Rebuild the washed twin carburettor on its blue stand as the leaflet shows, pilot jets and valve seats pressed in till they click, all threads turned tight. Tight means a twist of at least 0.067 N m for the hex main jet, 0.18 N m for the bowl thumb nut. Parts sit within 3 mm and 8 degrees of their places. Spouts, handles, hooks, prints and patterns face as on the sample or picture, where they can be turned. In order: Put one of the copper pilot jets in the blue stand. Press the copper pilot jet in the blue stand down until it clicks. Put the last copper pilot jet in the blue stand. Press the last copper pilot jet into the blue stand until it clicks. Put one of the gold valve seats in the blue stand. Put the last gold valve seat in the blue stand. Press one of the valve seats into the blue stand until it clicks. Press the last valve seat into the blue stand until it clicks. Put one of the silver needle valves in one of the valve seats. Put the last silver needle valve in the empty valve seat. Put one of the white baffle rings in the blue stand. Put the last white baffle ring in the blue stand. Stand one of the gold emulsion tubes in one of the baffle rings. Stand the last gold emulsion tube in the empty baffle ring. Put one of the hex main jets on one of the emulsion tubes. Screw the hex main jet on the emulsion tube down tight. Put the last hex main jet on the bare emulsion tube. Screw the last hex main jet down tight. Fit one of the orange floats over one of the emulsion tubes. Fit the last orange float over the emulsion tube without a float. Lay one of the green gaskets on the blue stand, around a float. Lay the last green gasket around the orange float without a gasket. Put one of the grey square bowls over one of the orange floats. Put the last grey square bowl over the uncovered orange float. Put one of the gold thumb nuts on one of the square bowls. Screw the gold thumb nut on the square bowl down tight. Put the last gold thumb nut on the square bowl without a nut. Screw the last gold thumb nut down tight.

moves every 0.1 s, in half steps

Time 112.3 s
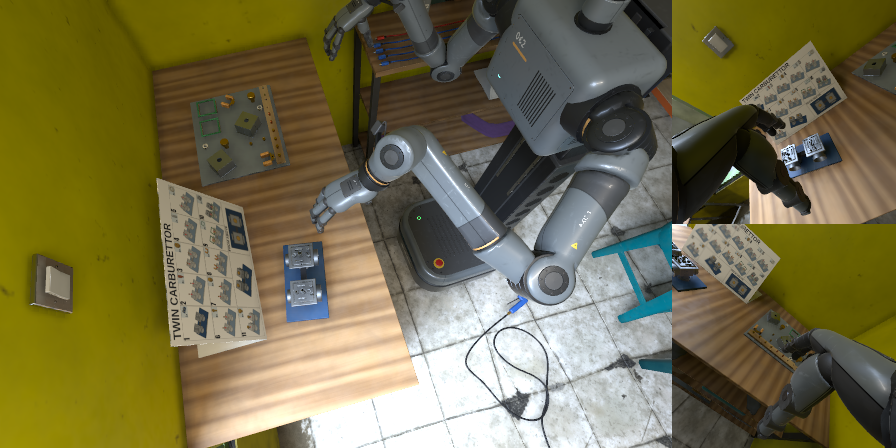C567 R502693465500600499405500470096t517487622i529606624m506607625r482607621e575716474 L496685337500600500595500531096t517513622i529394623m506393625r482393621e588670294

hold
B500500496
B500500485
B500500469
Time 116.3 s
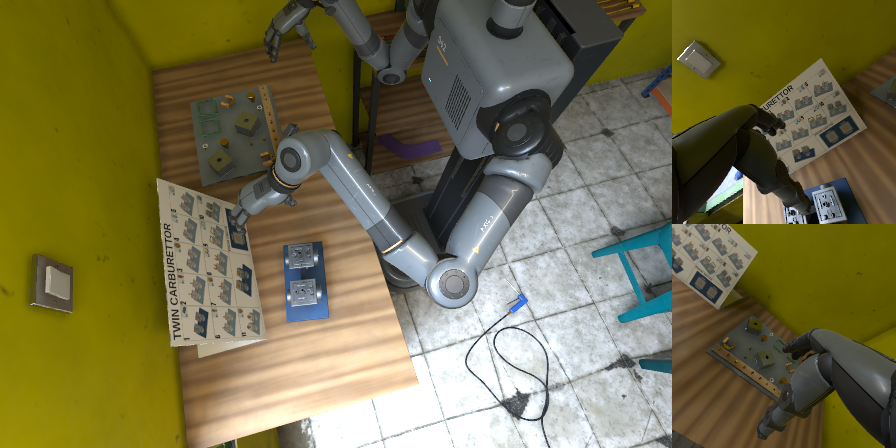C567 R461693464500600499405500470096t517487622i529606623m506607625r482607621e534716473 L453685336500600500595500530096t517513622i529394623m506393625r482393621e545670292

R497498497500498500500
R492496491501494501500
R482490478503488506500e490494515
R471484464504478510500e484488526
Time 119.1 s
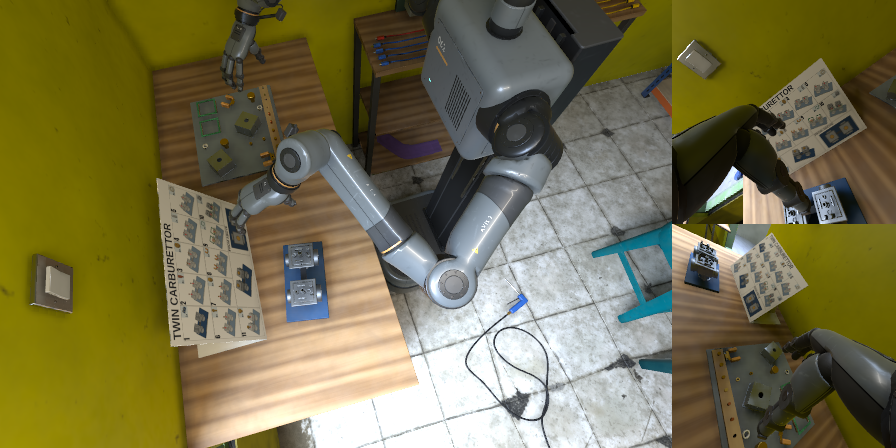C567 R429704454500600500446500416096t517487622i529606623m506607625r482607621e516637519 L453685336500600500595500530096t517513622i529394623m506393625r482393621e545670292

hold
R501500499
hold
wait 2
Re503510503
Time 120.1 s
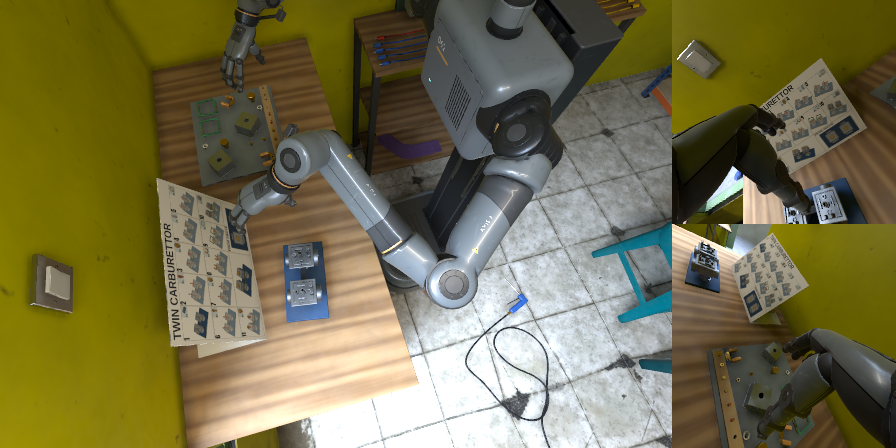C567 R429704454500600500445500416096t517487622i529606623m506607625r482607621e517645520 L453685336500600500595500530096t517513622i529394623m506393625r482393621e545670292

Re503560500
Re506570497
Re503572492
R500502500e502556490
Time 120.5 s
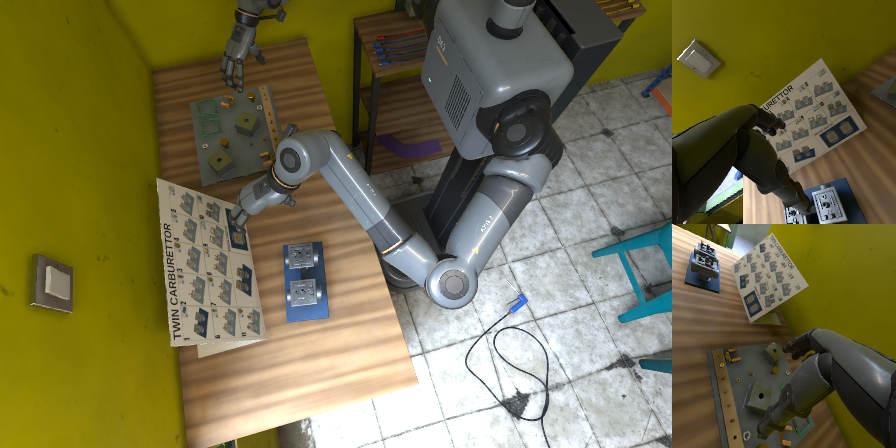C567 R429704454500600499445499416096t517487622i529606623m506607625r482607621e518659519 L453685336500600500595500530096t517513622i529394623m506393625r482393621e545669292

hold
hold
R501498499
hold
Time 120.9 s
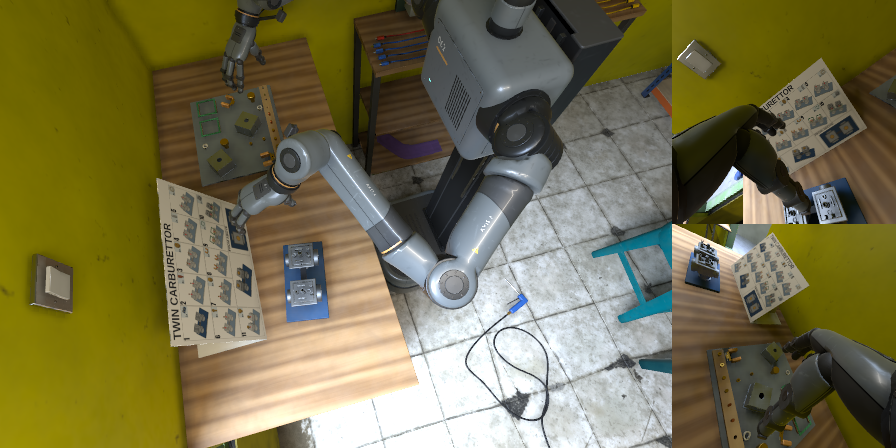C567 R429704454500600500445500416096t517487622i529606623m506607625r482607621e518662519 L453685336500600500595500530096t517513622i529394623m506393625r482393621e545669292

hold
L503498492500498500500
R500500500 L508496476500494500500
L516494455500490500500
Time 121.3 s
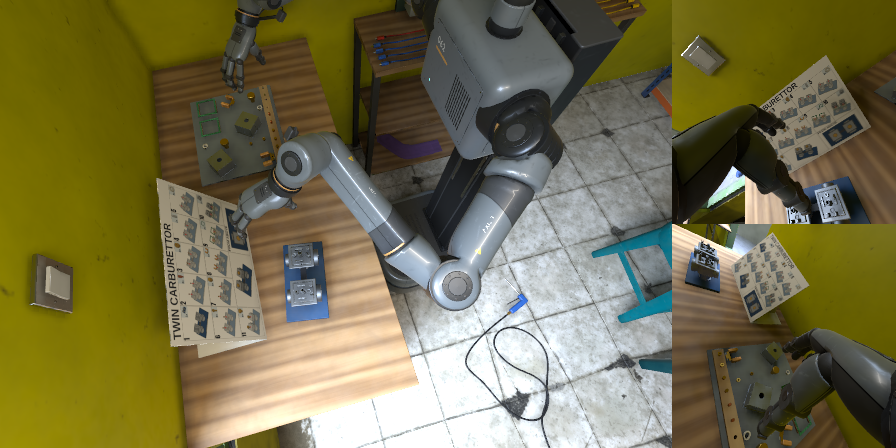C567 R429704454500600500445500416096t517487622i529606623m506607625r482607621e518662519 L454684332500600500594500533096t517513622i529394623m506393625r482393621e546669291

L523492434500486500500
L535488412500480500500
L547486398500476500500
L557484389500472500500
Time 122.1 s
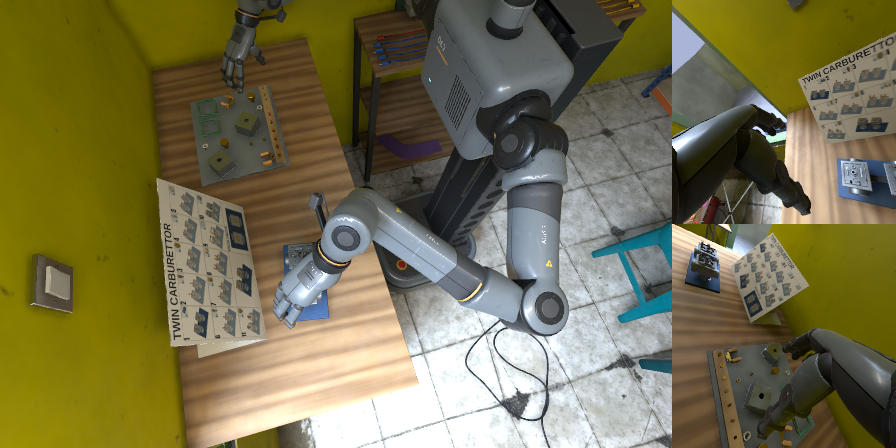C567 R429704453500600500445500416096t517487622i529606623m506607625r482607621e518662519 L480677286500600500574500568096t517513622i529394623m506393625r482393621e578663279

L602480396499466499500e603478496
L605482407501468499500e592496507
L606482417501468499500e577518515
L601484430499470499500e562530519
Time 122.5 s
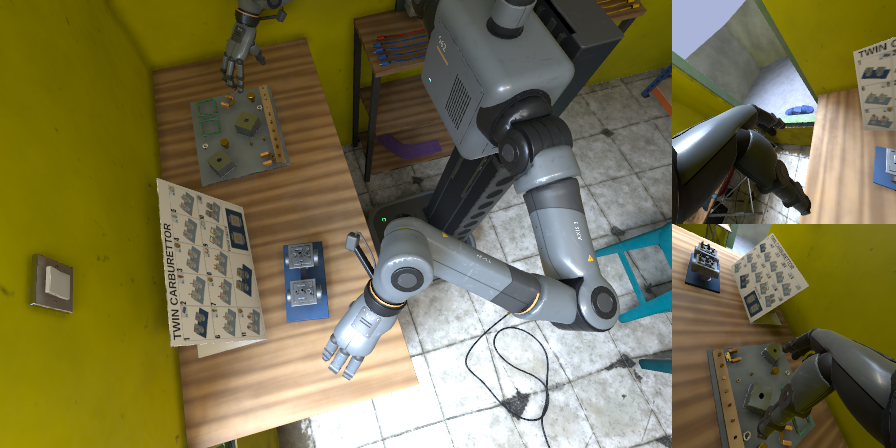C567 R429704454500600500445500416096t517487622i529606623m506607625r482607621e518662519 L503673266499600501555500583096t517513622i529394623m506393625r482393621e598662280

L595486438499472499500e552530520
L585488450500476497500
L572490463500480497500e539512515
L553494475500484497500e534496510
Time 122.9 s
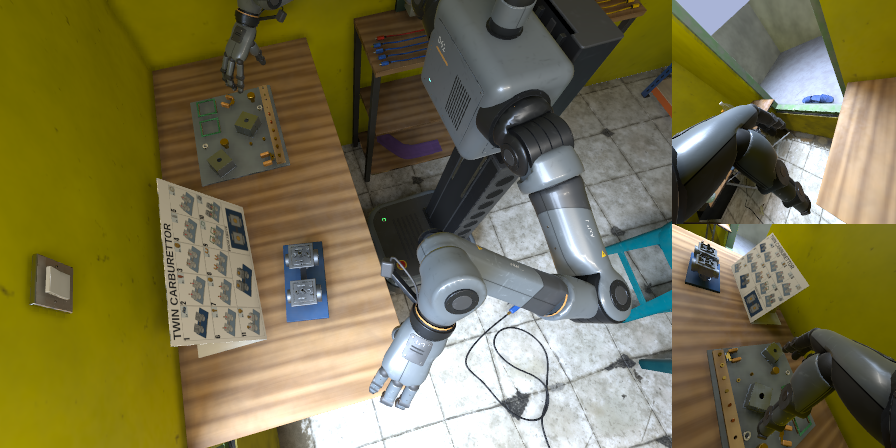C567 R429704454500600500445500416096t517487622i529606623m506607625r482607621e518662519 L520670257499600501541500591096t517513622i529394623m506393625r482393621e608668284

L534496484499490499500e525492506
L517498492e513496505
L504500499500498500500
hold
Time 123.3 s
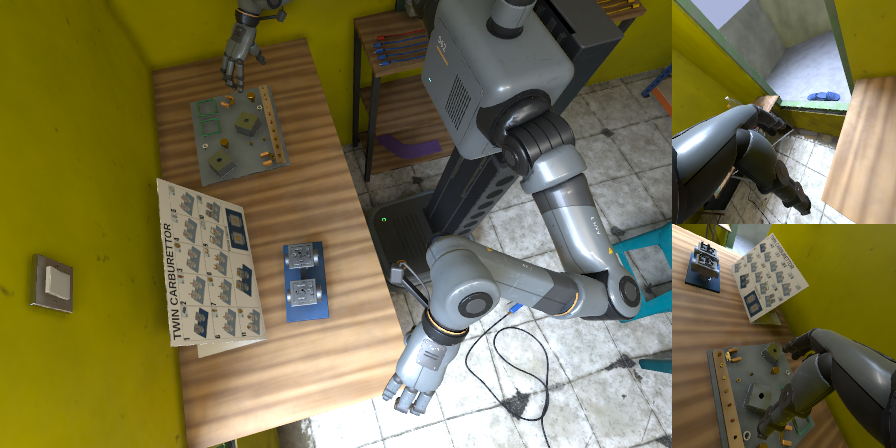C567 R429704454500600500445500416096t517487622i529606623m506607625r482607621e518662519 L523670255500600500537500593096t517513622i529394623m506393625r482393621e612667285

hold
hold
R500504500e499506499 L503506500e500504500
R500516500e499518499 L501516499e500514500
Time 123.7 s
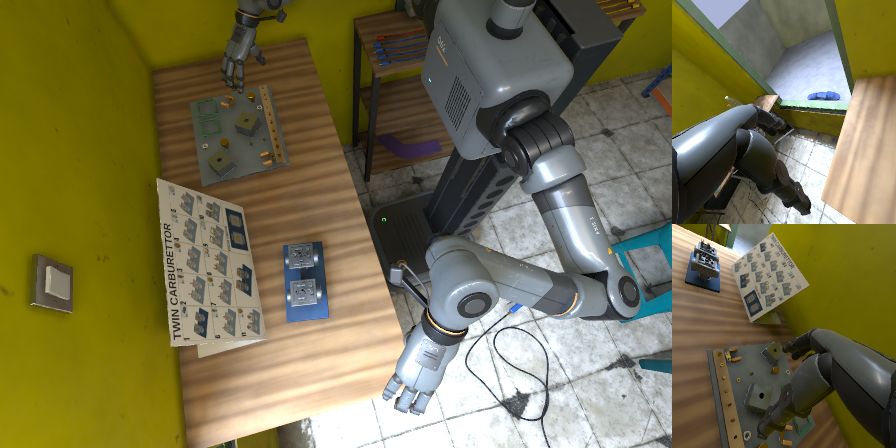C567 R429705454500600500445500416096t517487622i529606623m506607625r482607621e518663519 L524671255500600500537500593096t517513622i529394623m506393625r482393621e612667285

R500530500e500530500 L500530500e499528499
R500542500e500540500 L499540501e499540499
R500550500e500546500 L499550501e500546500
R500554500e500548500 L500554500e501548501
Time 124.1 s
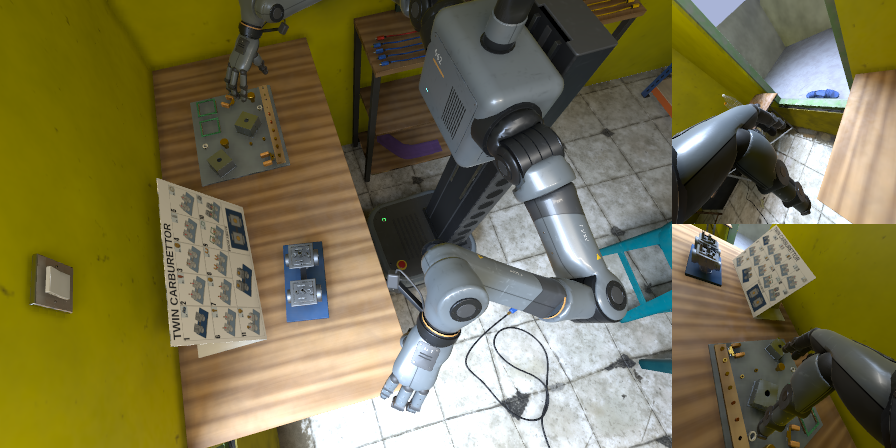C567 R429713453500600500445500416096t517487622i529606623m506607625r482607621e518671519 L523679255500600500537500593096t517513622i529394623m506393625r482393621e612675285

R501552501e499548499 L501552499e501548501
R501544501e499546499 L500544500e500544500
R500538500e499542499 L500540500e499542499
R500542500e499542499 L500542500e499542499
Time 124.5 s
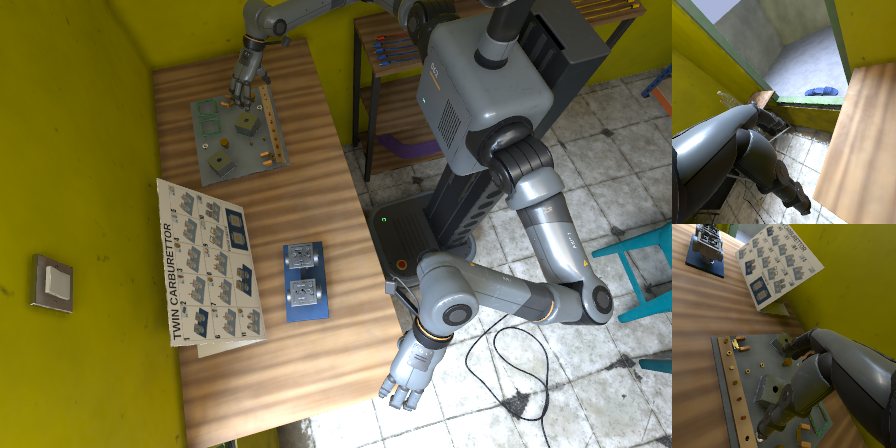C567 R429725454500600500445500416096t517487622i529606623m506607625r482607621e518681518 L523691255500600500537500593096t517513622i529394623m506393625r482393621e613686286

R500544500e499544499 L500544500e500544500
R500542500e499542499 L500542500e499542499
R500542500e499542499 L500544500e500544500
R500540500e500542500 L500542500e500542500
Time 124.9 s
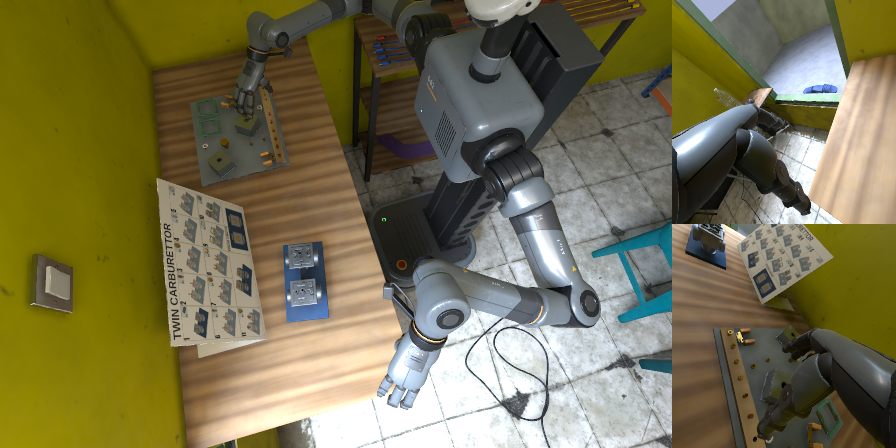C567 R429735454500600500445500416096t517487622i529606623m506607625r482607621e518691518 L523701255500600500537500593096t517513622i529394623m506393625r482393621e613695286

R500538500e500540500 L501538501e499540499
R500532500e499538501 L501530501e496538496
R501520499e497526500 L500518500e494526497
hold
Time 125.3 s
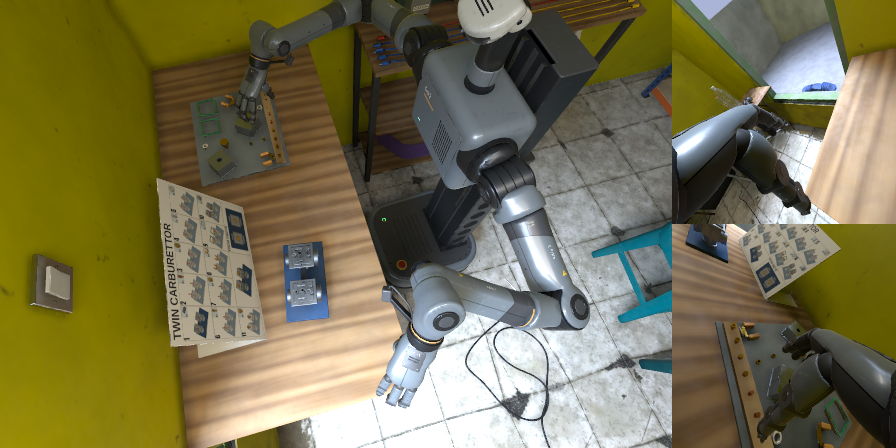C567 R429740453500600500445500416096t517487622i529606623m506607625r482607621e518698519 L523706255500600500538500593096t517513622i529394623m506393625r482393621e612703285

L501500499
hold
R501502501
hold
hold
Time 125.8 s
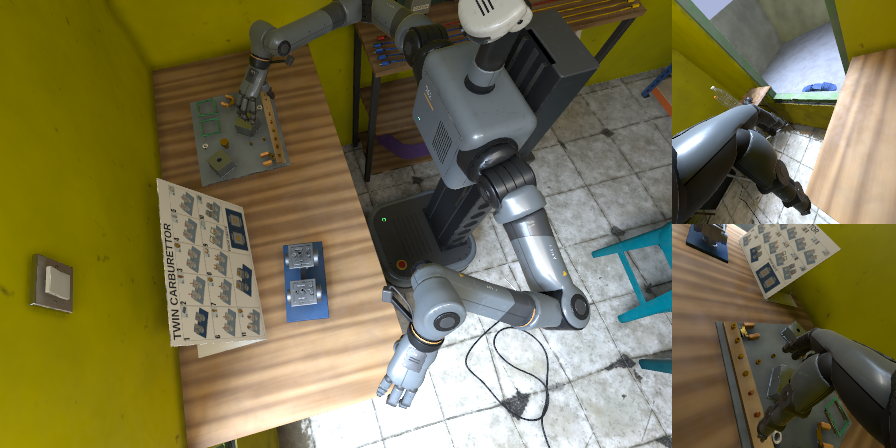C567 R429740454500600500445500416096t517487622i529606623m506607625r482607621e518698519 L524706255500600500537500593096t517513622i529394623m506393625r482393621e612703285

Rm500490501r500497501
Rm500466493r502477499
Ri500499500m500445472r505443481
Rm500451458r504441456
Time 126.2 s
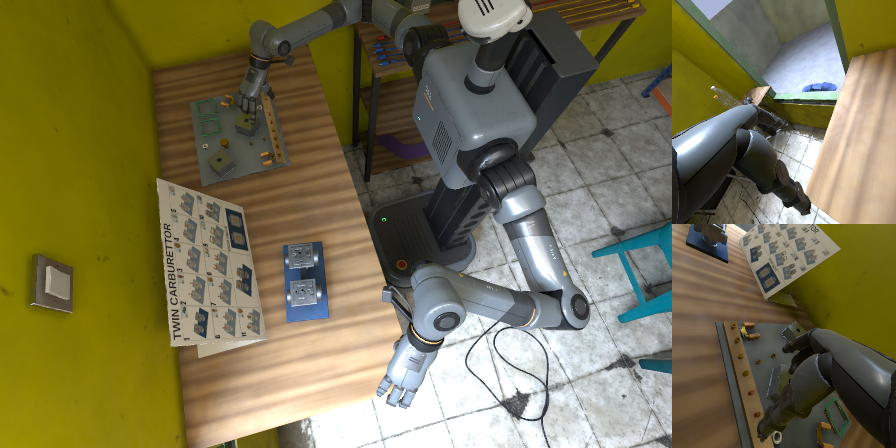C567 R429740454500600500445500416078t517487622i529605624m506559607r486562612e518698519 L524706255500600500537500593096t517513622i529394623m506393625r482393621e612703285

Rm500474463r502462451
Rm500492480
Rm500498493
Rm500499495r500500495
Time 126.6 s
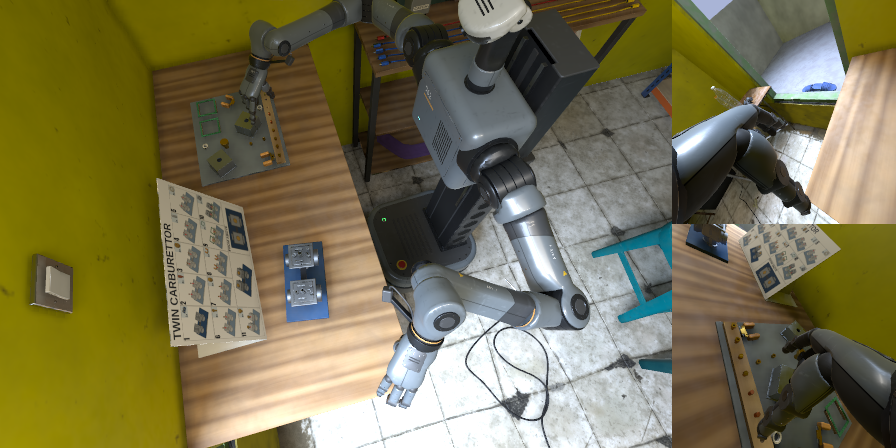C567 R429740454500600500445500416071t517487622i529605624m506544579r487539570e518698519 L524706255500600500537500593096t517513622i529394623m506393625r482393621e612703285

R500504500t500504501i499491501m500500496r500501496
R499518501500500497500t500509502i499486502
R498532504499502496500t500510501i499485501
R500536503t500512500i499487500
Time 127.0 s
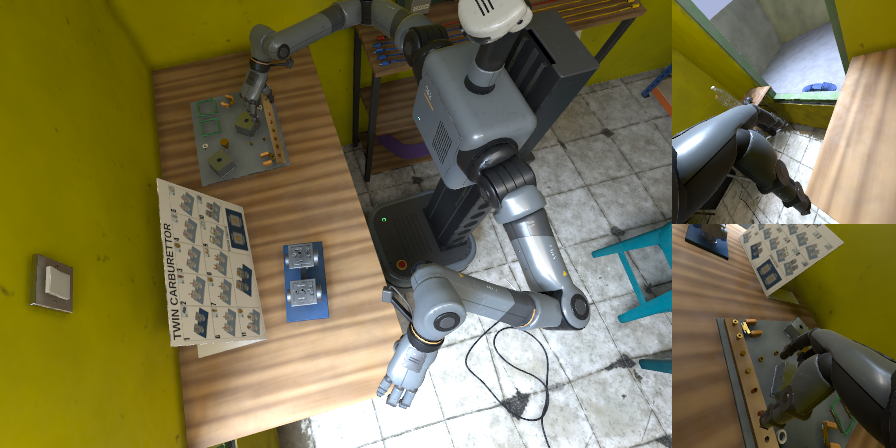C567 R429745454502600499444500417053t517497624i527589625m506544575r487540567e518700518 L524706255500600500537500593096t517513622i529394623m506393625r482393621e612703285

R501530501t500512500i499489500
R500516500t500512500i499488500
Rt500514500i499488500
Rt500512500i499488500
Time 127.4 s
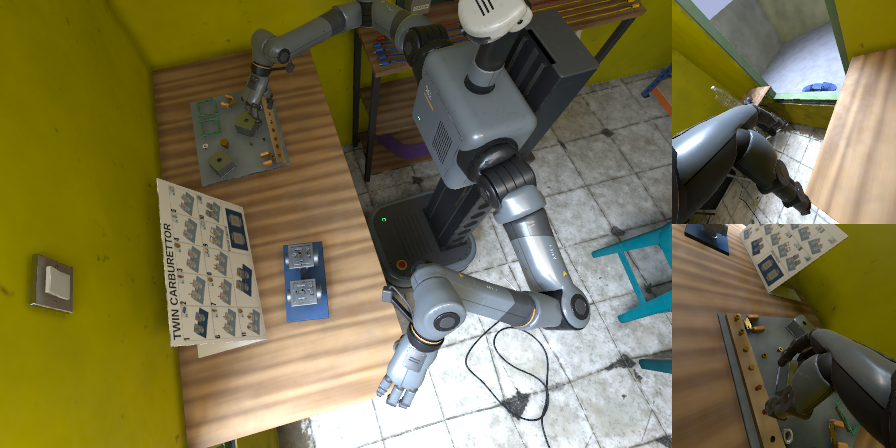C567 R429748454502600499444500417030t517513624i526574625m506544575r487540567e518702518 L524706255500600500537500593096t517513622i529394623m506393625r482393621e612703285

Rt500510500i499488500
Rt500508500i500494500
Rt500508500i500494500
Rt500510500
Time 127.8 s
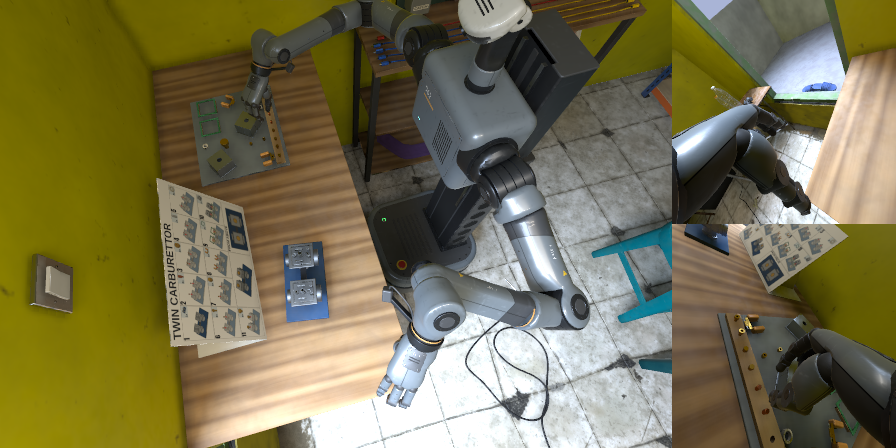C567 R429748454502600499444500417015t517523624i525565625m506544575r487540567e518702518 L524706255500600500537500593096t517513622i529394623m506393625r482393621e612703285

Rt500503499i499494498
Rt499500500i500499500
R504504502t500503500
R513512502501500501500t501510498i500492497m500500499r500500499
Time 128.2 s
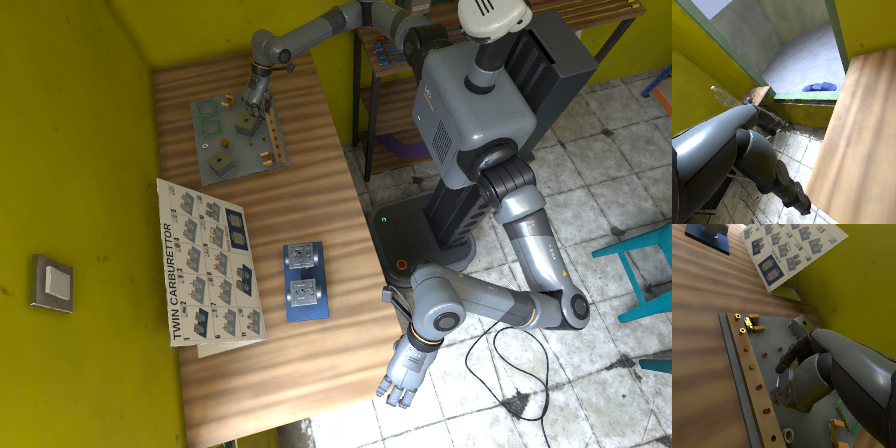C567 R429749454501600499444500417009t517527623i525563625m506544575r487540567e518702518 L524706255500600500537500593096t517513622i529394623m506393625r482393621e612703285

R518518502t500501500i500500499m500500499r500500501
R520520501499500501500t500501500i500499500r500500501
R514516500499500501500t500508498i499493498m500500498r500500498
R507508502t502519494i499483493m500500497
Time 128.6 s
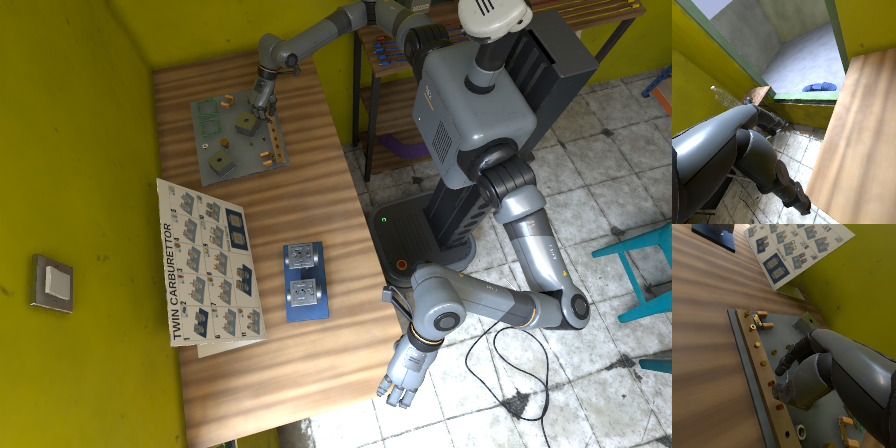C567 R433752454500600499444499417000t517535622i524555622m506544573r487540566e522702520 L524706255500600500537500593096t517513622i529394623m506393625r482393621e612703285

Rt500498501i501505501m500500501r500500501
Rr500500502
hold
hold
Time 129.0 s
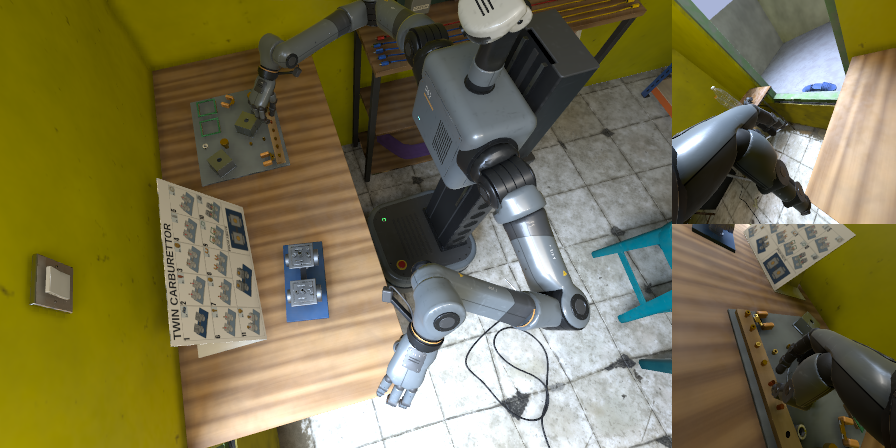C567 R433752454500600499444499417006t517531623i525562624m506544575r487540567e522702520 L524706255500600500537500593096t517513622i529394623m506393625r482393621e612703285

R500510500
R500520500
R500522500
R500518500
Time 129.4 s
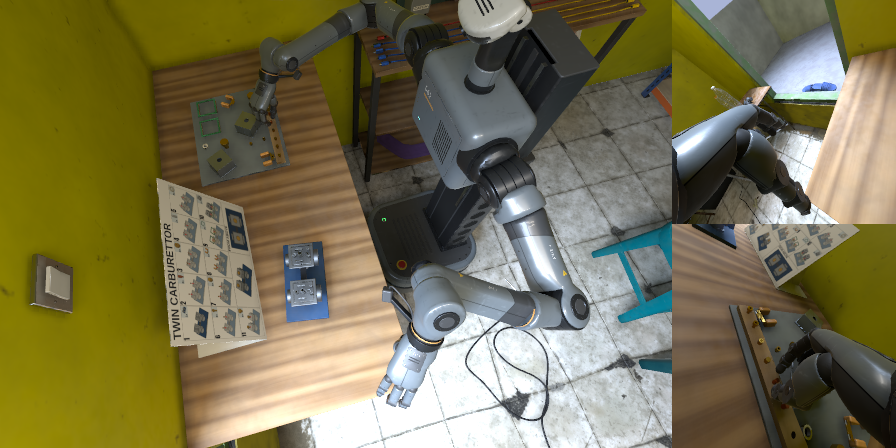C567 R433756454500600499444499417007t517530624i525563624m506544575r487540567e522703519 L524706255500600500537500593096t517513622i529394623m506393625r482393621e612703285

R500510500
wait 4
Rt500505500i500497500
hold
Rt500505500i500496500
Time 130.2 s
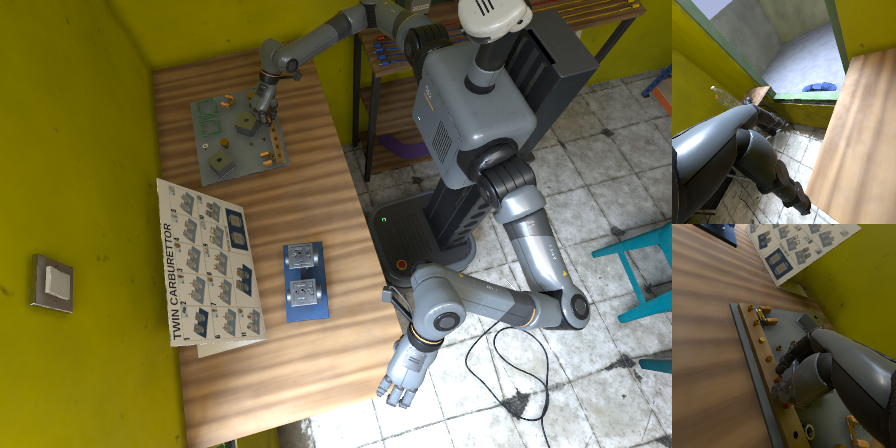C567 R433757454500600499444499417003t517533624i525561625m506544575r487540567e522704519 L524706255500600500537500593096t517513622i529394623m506393625r482393621e612703285

Rt500505500i500496500
Rt500505500
Rt500505500i500496500
Rt500500499i500496500
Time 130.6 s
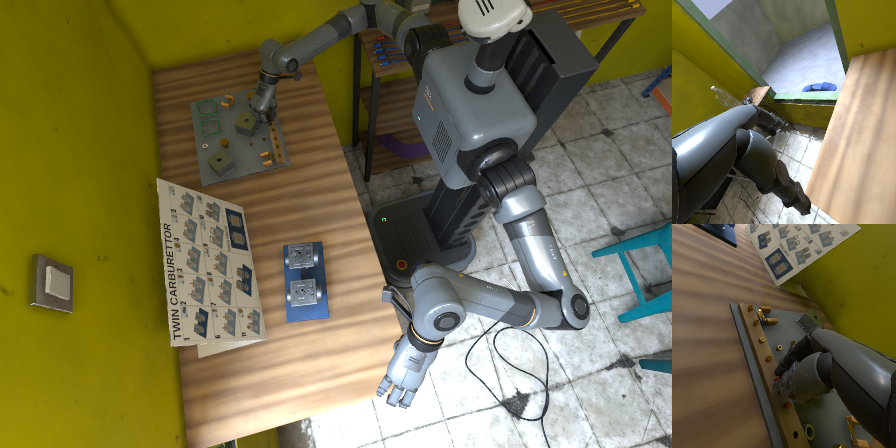C567 R433757454500600499444499417000t517537624i524557625m506544575r487540567e522704519 L524706255500600500537500593096t517513622i529394623m506393625r482393621e612703285

Rt500504499i500497499r500500499
Rt501508497i500494497m500500497r500500497
Rt501509497
Rt501509498i499494498m500500497r500500497
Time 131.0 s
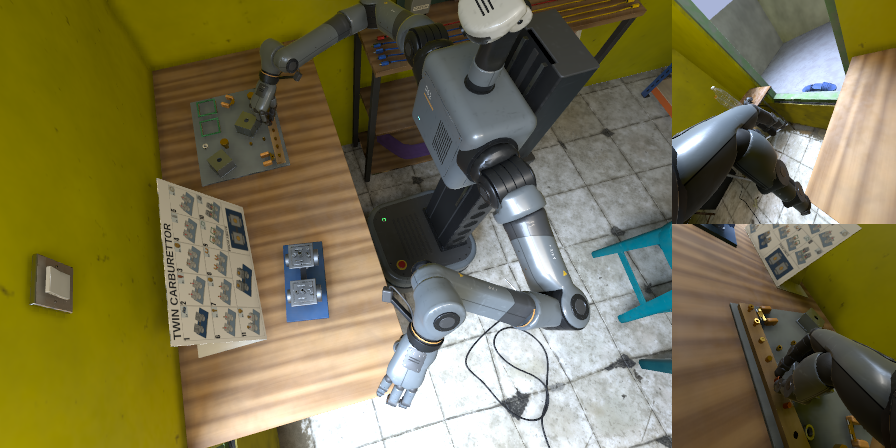C567 R433757454500600499444499417000t516539623i524556624m506544572r487540565e522704519 L524706255500600500537500593096t517513622i529394623m506393625r482393621e612703285

Rm500500497r500500497
Rt502507498i499493498m500500497r500500497
R500496500m500500497r500500497
R500484500
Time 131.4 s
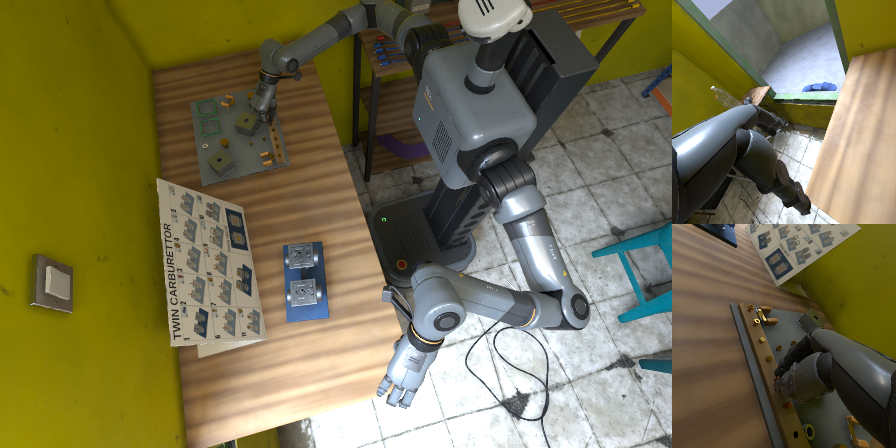C567 R433756454500600499444499417000t516539623i524556625m506544569r487540561e522704519 L524706255500600500537500593096t517513622i529394623m506393625r482393621e612703285

R500470497m500500497r500500497
R503460483
R510454464
R515460440t503507498m500500497r500501499
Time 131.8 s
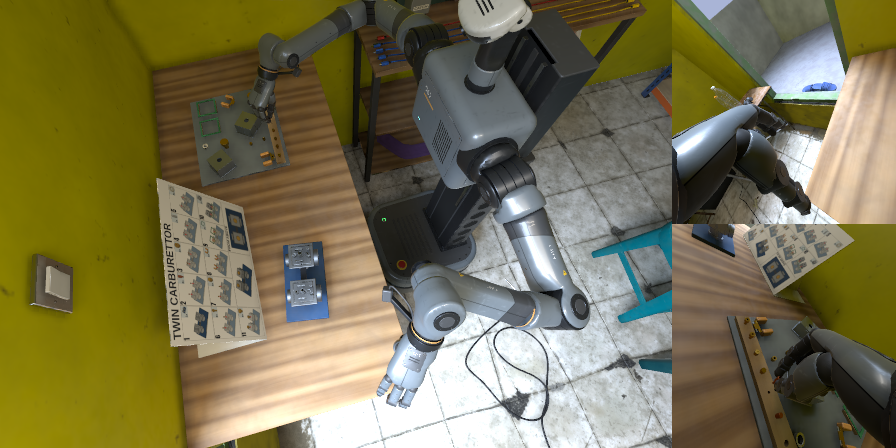C567 R434748450500600499444499417000t516539623i524556625m506544566r487540558e521701519 L524706255500600500537500593096t517513622i529394623m506393625r482393621e612703285

R519470419
R521476400
R525482392m500501499r500501499
R526486385
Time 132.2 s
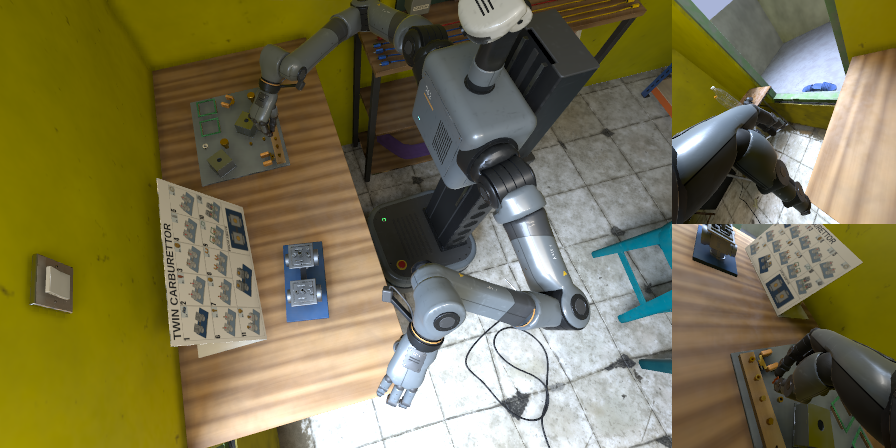C567 R438743433500600500444500417000t517539623i524556625m506544564r487541557e513704514 L524706255500600500537500593096t517513622i529394623m506393625r482393621e612703285

R528486381
R528486378
R528488381
R526488379
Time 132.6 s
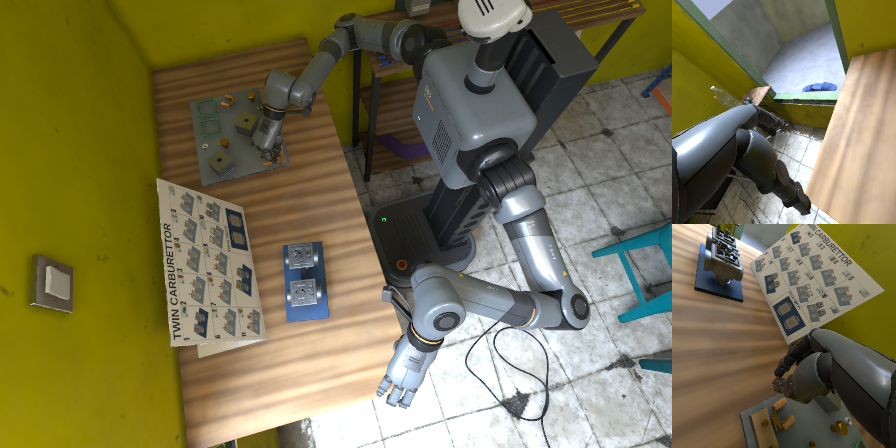C567 R444740403500600500444500417000t517539623i524556625m506545563r487542557e501711501 L524706255500600500537500593096t517513622i529394623m506393625r482393621e612703285

R526486379499500499500
R528486381
R529486379500500500500
R528486381
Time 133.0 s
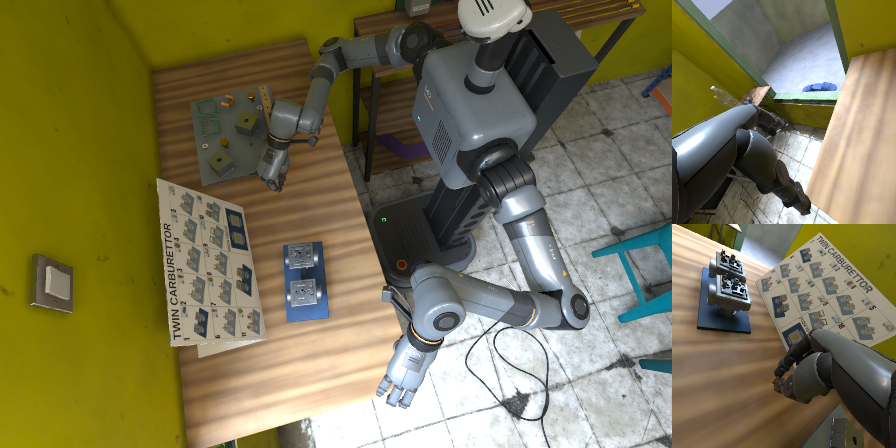C567 R451736377501600500444501417000t517539623i524556625m506545563r487542557e490715480 L524706255500600500537500593096t517513622i529394623m506393625r482393621e612703285

R528486378
R528486378
R526486379
R526486379e488476394
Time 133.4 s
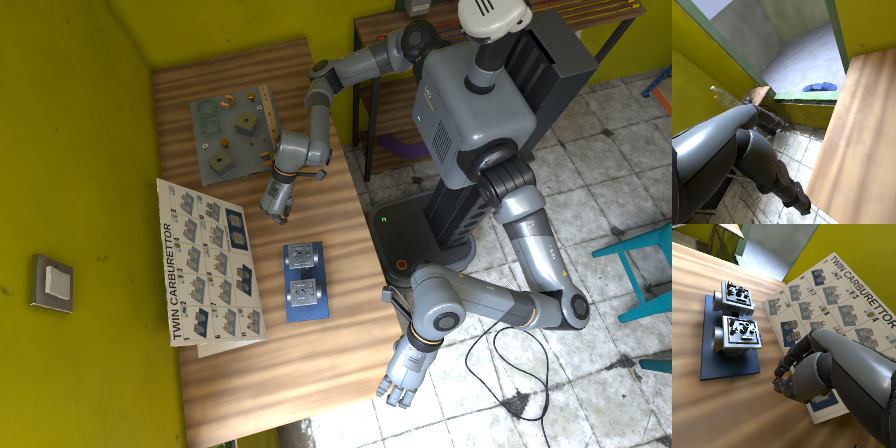C567 R457733350501600500445501417000t517539623i524556625m506545563r487542557e484713456 L524706255500600500537500593096t517513622i529394623m506393625r482393621e612703285

R526486379
R525484380
R526486382
R525488389
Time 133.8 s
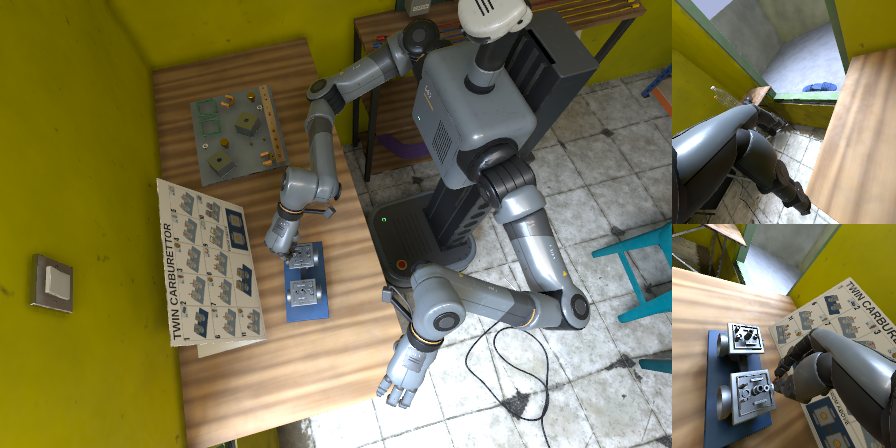C567 R463730323501600501445501417000t517539623i524556625m506545563r487542557e485706431 L524706255500600500537500593096t517513622i529394623m506393625r482393621e612703285

R522492397
R518500409
R515510423
R507522455
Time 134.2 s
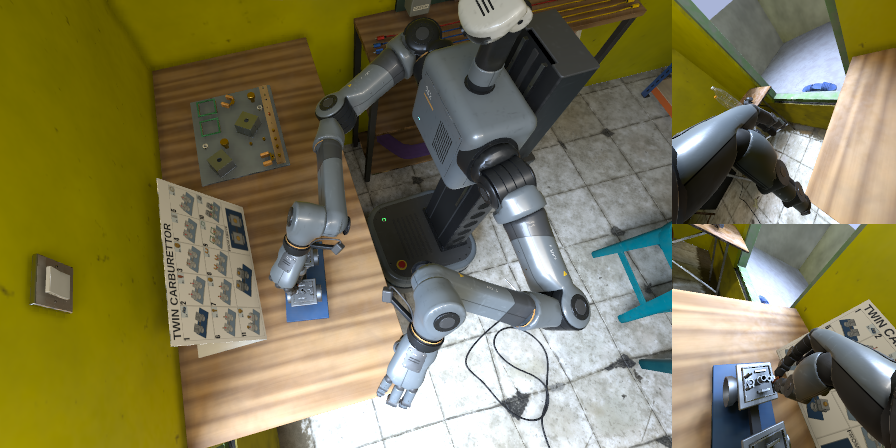C567 R468731303501600501445502417000t517539623i524556625m506545563r487542557e492699412 L524706255500600500537500593096t517513622i529394623m506393625r482393621e612703285

R501528483e503492492
R496520498
hold
hold
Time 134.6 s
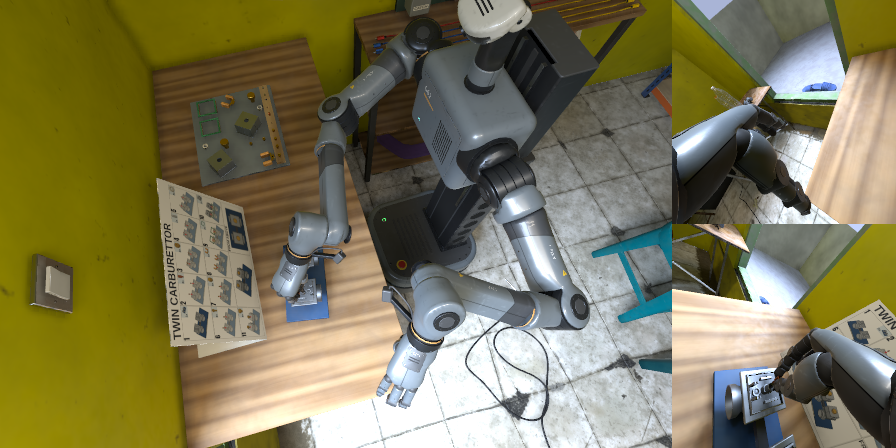C567 R468734300501600501445501417000t517539623i524556625m506545563r487542557e493698410 L523706255500600500537500593096t517513622i529394623m506393625r482393621e612703285

Ri499492497r500501500
hold
L499500501
hold
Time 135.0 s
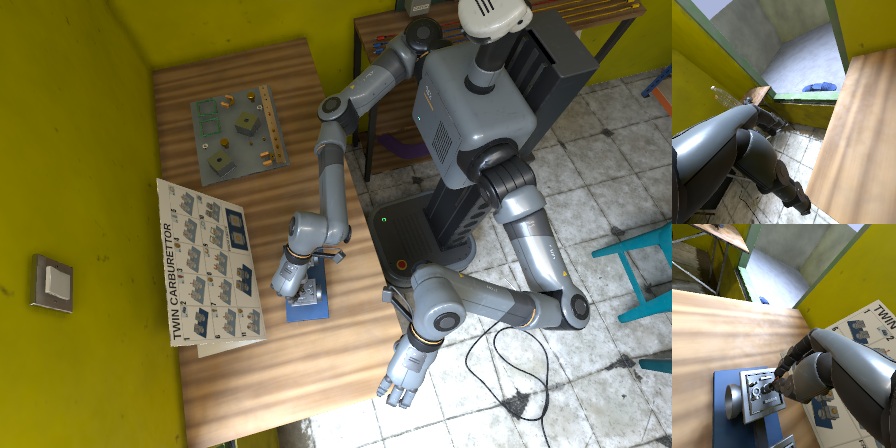C567 R468734300501600500445501417000t517539623i524556625m506545563r486543557e493698411 L524706255500600500537500593096t517513622i529394623m506393625r482393621e612703285

hold
R491500505
R484498507501498501500
R489496505
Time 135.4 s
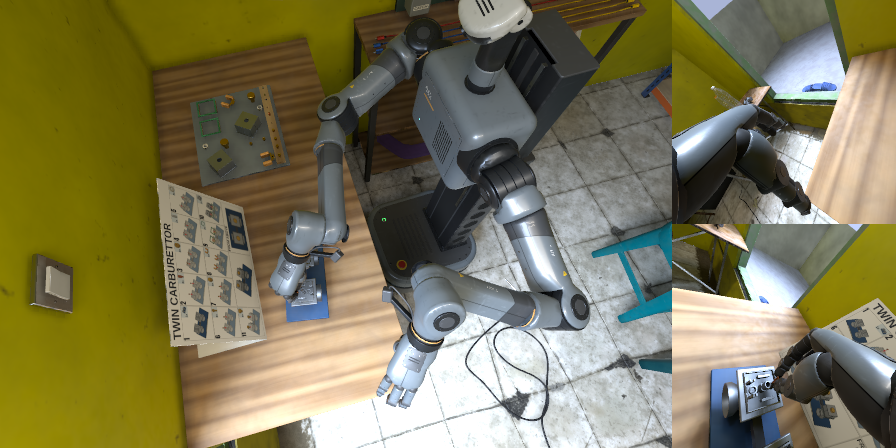C567 R467734301501600501445501416000t517539623i524556625m506545563r486543557e493698411 L524706255500600500537500593096t517513622i529394623m506393625r482393621e612703285

hold
hold
hold
hold
hold
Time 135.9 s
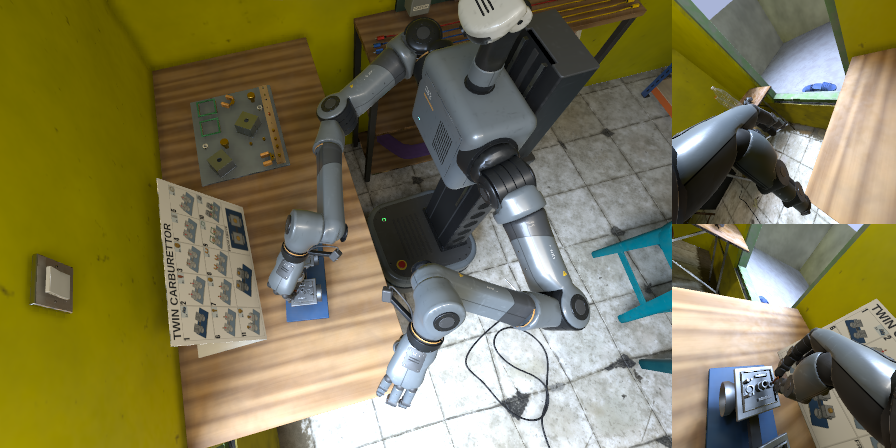C567 R466734301500600501446501416000t517539623i524556625m506545563r486543557e492698411 L523706255500600500537500593096t517513622i529394623m506393625r482393621e612703285

R500504500
R500506500
R500508500
R501506501
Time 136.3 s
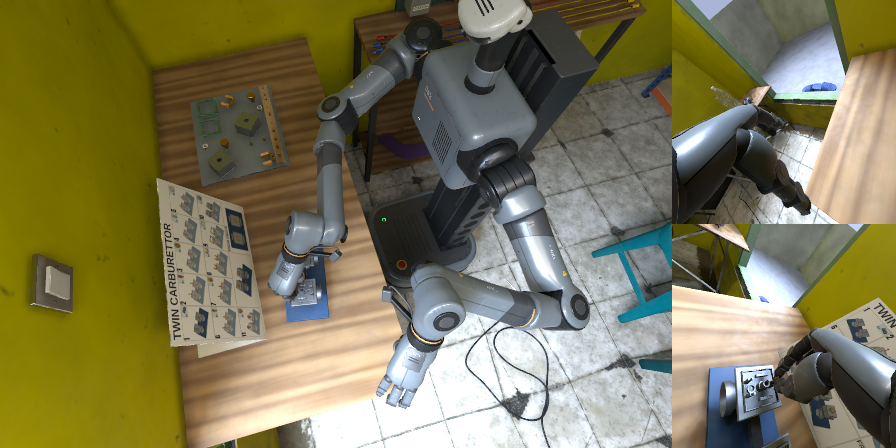C567 R466735301500600501446501416000t517539623i524556625m506545563r486543557e493698411 L523706255500600500537500593096t517513622i529394623m506393625r482393621e612703285

R500506503
R499506501
R500506500
R500508500
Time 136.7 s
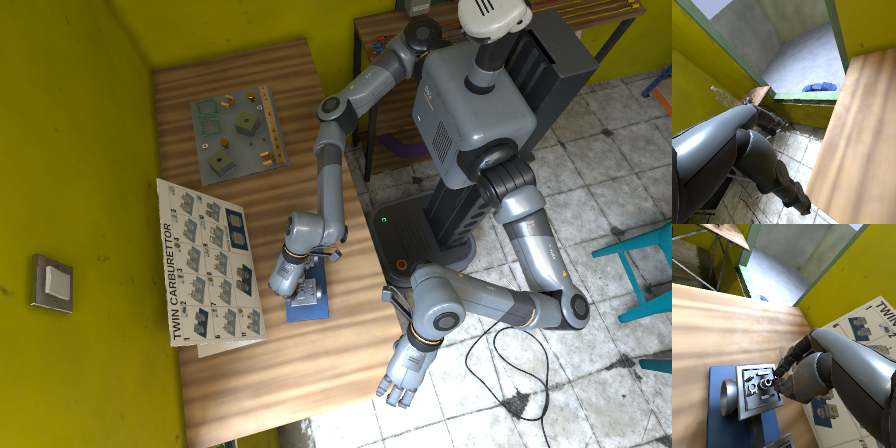C567 R466737301500600501446501416000t517538624i524556625m506545563r486543557e493699411 L523706255500600500537500593096t517513622i529394623m506393625r482393621e612703285

hold
R500498500
hold
hold
